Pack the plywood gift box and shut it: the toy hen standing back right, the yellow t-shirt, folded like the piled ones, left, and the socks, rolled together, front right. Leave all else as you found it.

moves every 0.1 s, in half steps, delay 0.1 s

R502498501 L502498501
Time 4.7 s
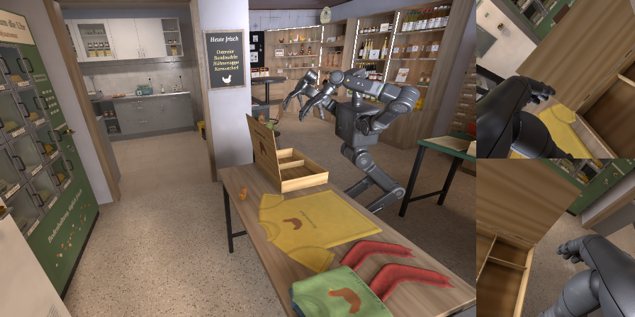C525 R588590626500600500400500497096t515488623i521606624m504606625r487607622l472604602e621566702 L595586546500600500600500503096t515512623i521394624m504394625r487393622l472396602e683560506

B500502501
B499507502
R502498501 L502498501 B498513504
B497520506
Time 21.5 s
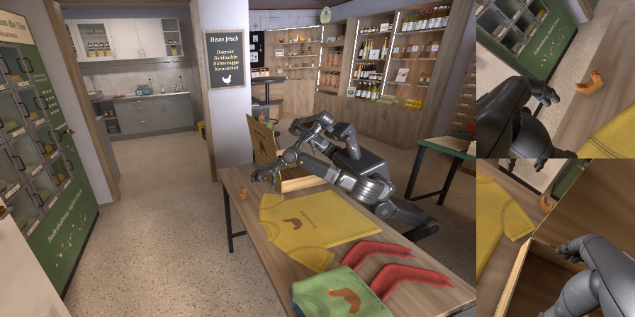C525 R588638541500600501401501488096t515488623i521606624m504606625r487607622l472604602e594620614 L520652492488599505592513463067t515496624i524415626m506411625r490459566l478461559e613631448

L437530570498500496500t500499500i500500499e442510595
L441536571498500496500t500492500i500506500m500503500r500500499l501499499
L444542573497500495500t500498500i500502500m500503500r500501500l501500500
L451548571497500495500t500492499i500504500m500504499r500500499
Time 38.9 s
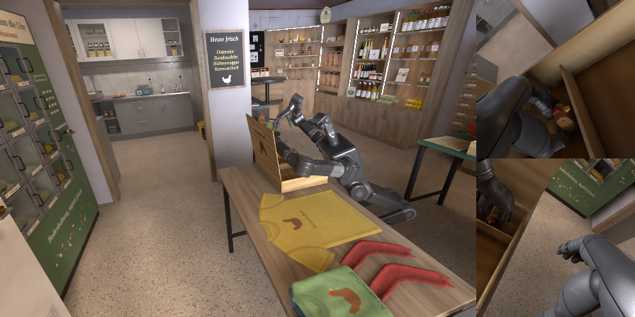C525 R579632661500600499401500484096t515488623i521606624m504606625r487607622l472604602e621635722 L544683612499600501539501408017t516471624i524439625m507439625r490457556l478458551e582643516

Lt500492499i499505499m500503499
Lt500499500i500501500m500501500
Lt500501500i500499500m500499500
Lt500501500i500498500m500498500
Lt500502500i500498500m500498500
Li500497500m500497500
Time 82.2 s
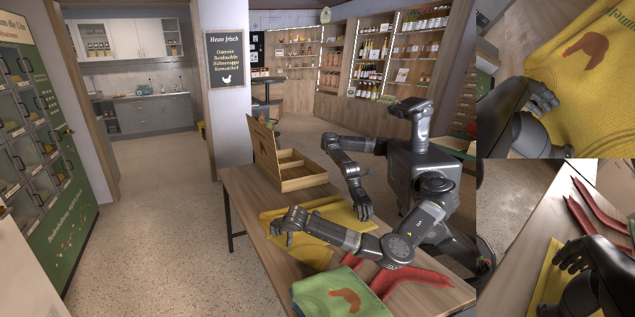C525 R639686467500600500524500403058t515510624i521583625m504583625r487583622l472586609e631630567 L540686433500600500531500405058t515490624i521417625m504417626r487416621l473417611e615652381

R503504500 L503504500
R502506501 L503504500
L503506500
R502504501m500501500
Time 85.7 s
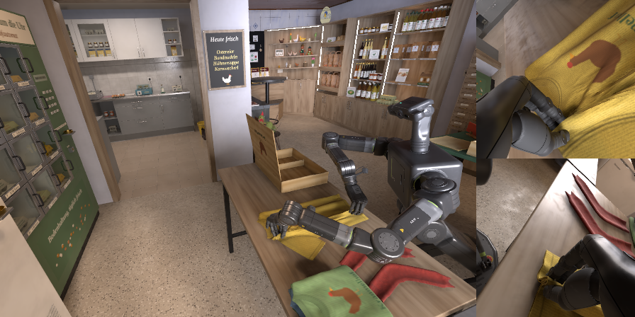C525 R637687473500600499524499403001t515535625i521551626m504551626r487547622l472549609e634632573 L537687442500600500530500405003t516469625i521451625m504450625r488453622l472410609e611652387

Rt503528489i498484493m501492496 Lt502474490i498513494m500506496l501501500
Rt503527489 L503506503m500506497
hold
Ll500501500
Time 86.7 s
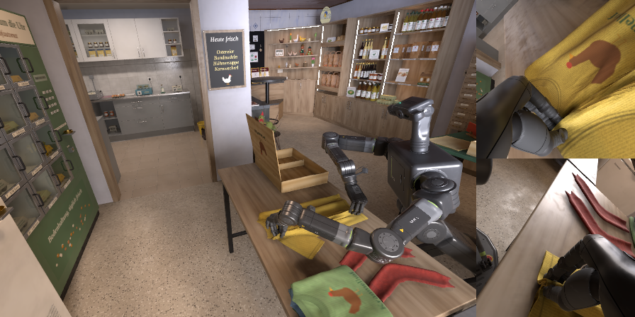C525 R637686473500600500524500403001t515535625i523549625m504552627r487547622l472549609e634631573 L537687442500600500531500405001t514467624i517450625m503451625r488453622l473414609e611652387

R501468511501500498500t502528489 L498468509499496502500l500501500
R500460516 L497458513499496502500l500501500
R499460520501502498500 L496458520499496502500
R496462523m500491495 L495460525497496503500l500501500
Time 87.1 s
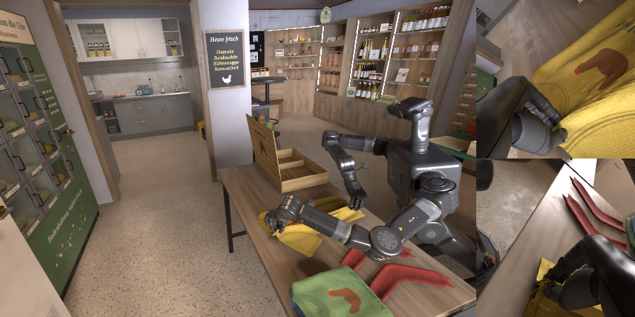C525 R636680476501600500524500403000t515535625i523549625m504552627r487547622l472549609e636628576 L536680444499600500533500406001t514467624i517450625m503450625r488453622l473415609e609649388

R495464527500502500500 L494464529
R494466532500502500500 L493464533499498504500l500501500
R493466533 L492466535499498504500
R492466535500502500500 L492466535498498506500l500501500
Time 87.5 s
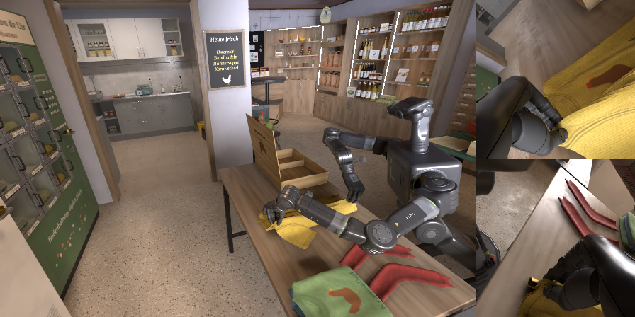C525 R634673482501600500522500403000t515535625i523549625m503551626r487547622l472549609e639626581 L534673450497600499535500406001t514467624i517450625m503450625r488453622l473416609e607646393

R492466535e521484525 L492466535498498506500
R492468535500504500500 L492466535l500501500
R493468533 L493466536499498504500
R493468533 L493466533499496504500l500501500
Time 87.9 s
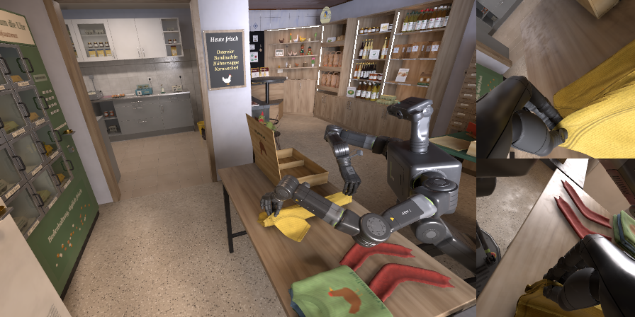C525 R632667489501600500520500402000t515535625i523549625m503551626r487547622l472549609e644623586 L532667457494600497536500407001t514467624i517450625m503450625r488453622l473418609e604643398

R493468533 L493468533498496506500
R493468533 L492468535498496506500
R492470535 L493470536l500501500
R492468535500502500500 L493468536499496504500
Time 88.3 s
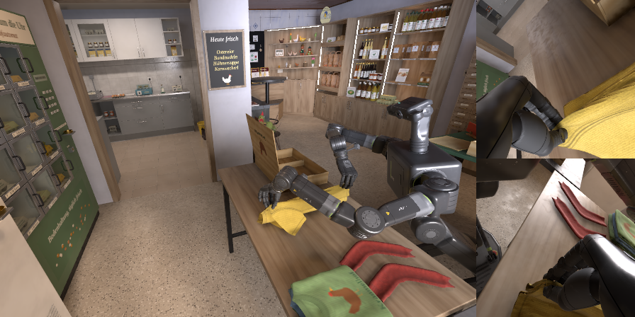C525 R630661495501600500520500402000t515535625i523549625m503551626r487547622l472549609e648621590 L530661464491599496538500408001t514467624i517450625m503450625r488453622l473418609e602639403

R493468533 L493468533499496504500
R493468533 L493466533498496506500l500501500
R494468532 L494466532
R494466529500502500500e518484513 L494464529499498504500
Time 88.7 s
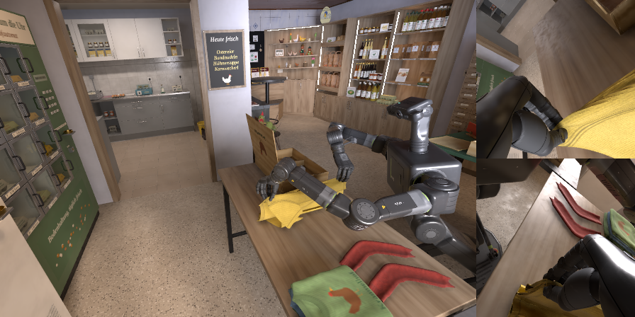C525 R628654502501600500519500402000t515535625i523549625m503551626r487547622l472549609e652620594 L528655470488599494540500409001t514467624i517450625m503450625r488453622l473420609e600635409

R494464526 L495464527498498506500l500501500
R495462525502504501500 L495462525498496506500
R496468520 L496468520
R497476513 L498474514497498503500l500501500
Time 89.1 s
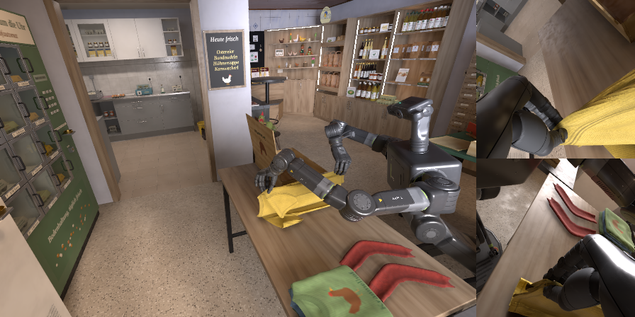C525 R627648507500600500517500402000t515535625i523549625m503551626r487547622l472549609e655617596 L527648475486599493542500409001t514467624i517450625m503450625r488453622l473420609e599630415

R501486506 L501486508
R502494501 Ll500501500
Ll500501500
hold
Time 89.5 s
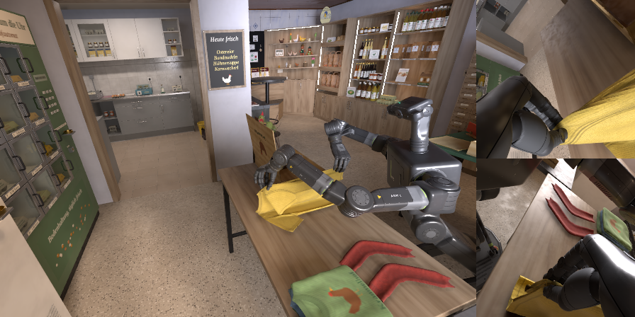C525 R626646508500600501517501402000t515535625i523549625m503551626r487547622l472549609e655617596 L526647476485598492542499409001t514467624i517450625m503450625r488453622l472421609e599629416

Ll500501500
R503498500 Ll500501500
hold
L503498497l500501500
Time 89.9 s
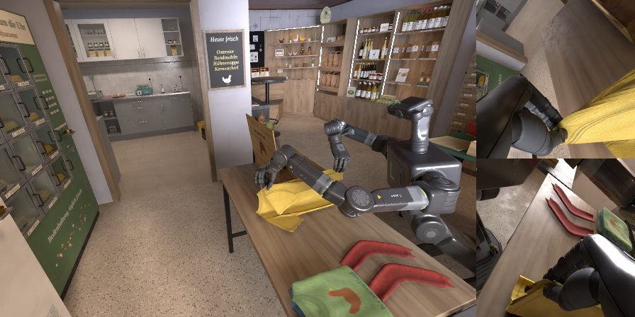C525 R626646508500600501517501402000t515535625i523549625m503551626r487547622l472549609e655617596 L526647476485598492542499409001t514467624i517450625m503450625r488453622l472422609e599629416

Ll500501500
hold
L501498498l500501500
Ll500501500
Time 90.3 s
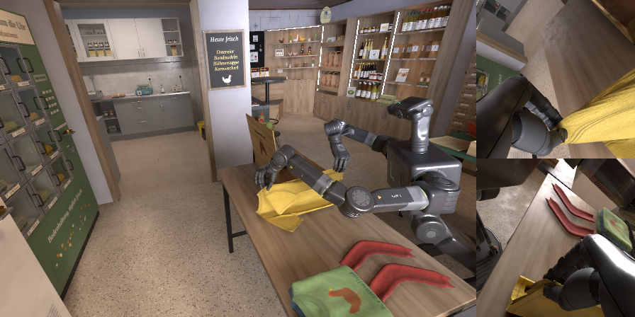C525 R627646508500600501517501402000t515535625i523549625m503551626r487547622l472549609e655617596 L526647476485598492542499409001t514467624i517450625m503450625r488453622l472424609e599629416

hold
Ll500501500
Ll500501500
hold
R503502497 L503500497502500501500l500501500
R505506491 L505504491503500500500l500501500
R507512482 L507510482506502499500
R509518476503498500500 L509516476506502499500l500501500
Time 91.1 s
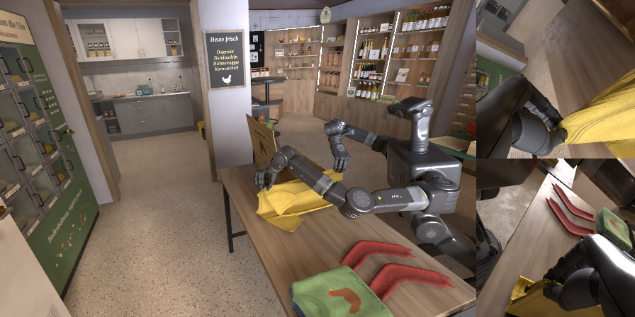C525 R627647507500600501517501402000t515535625i523549625m503551626r487547622l472549609e654617595 L527648475485599493542500409001t514467624i517450625m503450625r488453622l472425609e599631413

R511522475504498501500 L510520472506502499500l500502500e504516464
R509522474504498501500 L510520472507502498500t503476491e505518465
R509520474 L507520472505504497500
R511522475502498501500 L508522475504504498500l501502500
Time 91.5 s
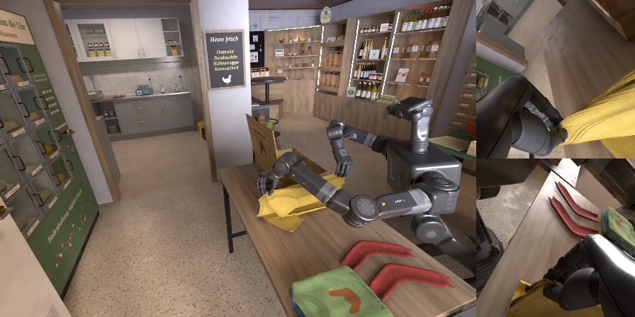C525 R628652502500600503519503402000t515535625i523549625m503551626r487547622l472549609e650617592 L528652470485599498541504409001t514467624i517450625m503450625r488453622l472427609e601635406

R511522478502498501500e486500486 L509522476504504498500m501507497
R511522478e486496483 L511522475504502498500
R509522476503500500500 L509522476504502498500l500501500
R511524475504498501500 L508522475503502497500t503475491i502514494
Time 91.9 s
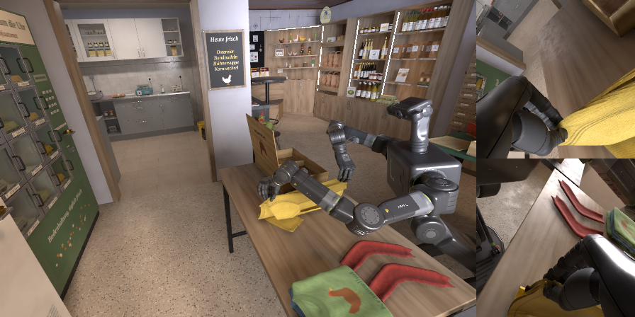C525 R630656497500600504520504402000t515535625i523549625m503551626r487547622l472549609e648617589 L530657465487599501539506408001t514467624i517450625m503451625r488453622l473429609e602639401

R509524476 L506522477503504497500
R509524476 L508524475503502497500l500501500
R509522476502500501500 L509522476504502498500
R509522476 L509522476504502498500
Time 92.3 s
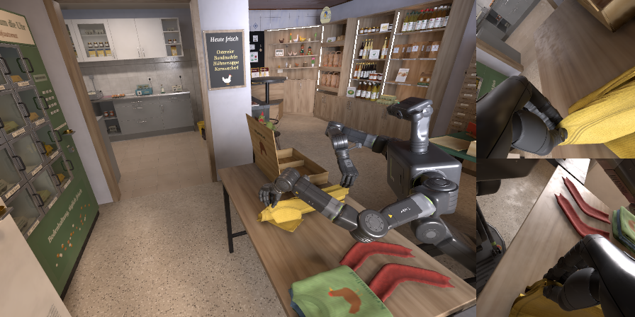C525 R631662492499600506521506402000t515535625i523549625m503551626r487547622l472549609e644618585 L531662460489599503537507407001t514466625i517450625m503451625r488453622l473430609e604643397

R511524478502498501500 L508522478i502515494l500501500
R510526479 L510524479503502497500
R510524479502498501500 L510522479503504497500l500501500
R510524479 L510524479t501473490m502508496l500501500
